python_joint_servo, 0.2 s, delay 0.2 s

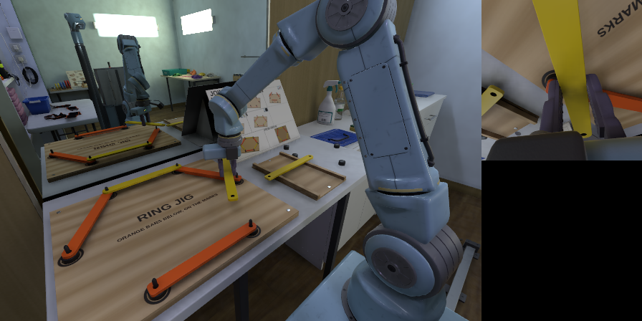R joints 6 20 17 110 -24 59 -150, 499 58 75, 0 -1 -100, 51 86 0, 24. Torso joints 412. Base. Camera 25 400 399, 70 -56 -44, -63 -77 -3
arm.servo_j([0.103, 0.345, 0.295, 1.928, -0.413, 1.037, -2.621])
arm.gripper.move(0.024)
torso.move(0.412)
base.move(0.000, 0.000, 0.000)

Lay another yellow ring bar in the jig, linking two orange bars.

arm.servo_j([0.106, 0.234, 0.320, 2.118, -0.358, 0.939, -2.579])
arm.gripper.move(0.000)
